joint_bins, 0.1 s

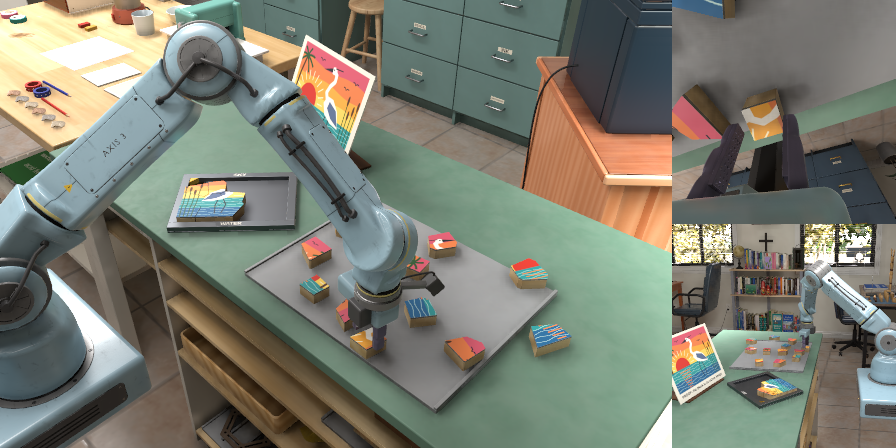R joints 16 49 -42 102 30 55 99, 435 -362 46, 0 0 -100, -23 -97 0, 42. Torso joints 462. Base. Camera -91 -781 754, 58 56 -59, 69 -73 -1

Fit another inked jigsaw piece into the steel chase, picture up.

128 129 129 129 129 127 128 148 128 128 128 128
